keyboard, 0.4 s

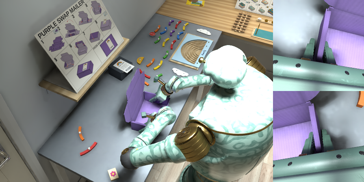R 84 1246 1063, -57 80 19, 31 -1 95, 20. L 20 1247 848, -57 80 17, 31 1 95, 20. Base. Camera 1272, -1 74 67, 100 1 0

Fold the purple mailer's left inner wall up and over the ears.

R> r5 s2 i5 l2 z45 L> d1 r5 w1 k5 j2 z44
